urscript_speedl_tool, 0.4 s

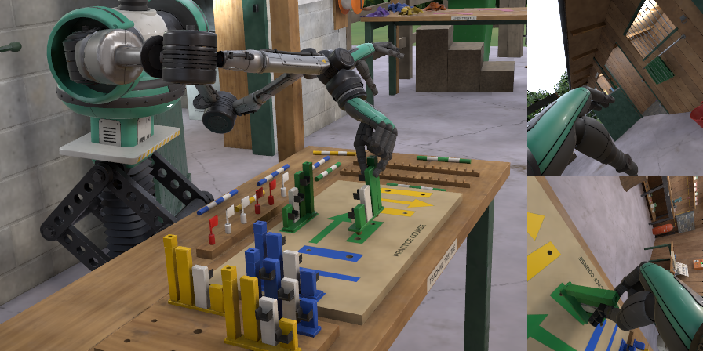R 184 404 1301, -24 89 -39, 90 5 -42, 1, tips 16 35 124, 16 57 125, 7 45 62, -10 44 55, -22 42 51. L 312 316 1883, 72 65 25, -61 76 -22, 96, tips 15 12 123, 21 -106 124, 4 -106 125, -13 -107 122, -28 -104 102. Base. Camera 1345, -2 30 95, 100 6 0

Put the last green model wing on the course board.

speedl(in_tool([0.005, 0.001, -0.003, 0.03, -0.11, -0.11]), a=5) # right
rq_move(255) # right
set_thumb([0.000, 0.000, 0.000]) # right
set_index([0.000, 0.000, 0.000]) # right
set_middle([0.000, 0.000, 0.000]) # right
set_ring([0.000, 0.000, 0.000]) # right
set_little([0.000, 0.000, 0.000]) # right
speedl(in_tool([0.000, 0.000, 0.000, 0.00, 0.00, 0.00]), a=5) # left
rq_move(0) # left
set_thumb([0.000, 0.000, 0.000]) # left
set_index([0.000, 0.000, 0.000]) # left
set_middle([0.000, 0.000, 0.000]) # left
set_ring([0.000, 0.000, 0.000]) # left
set_little([0.000, 0.000, 0.000]) # left
set_base([0.000, 0.000, 0.000])
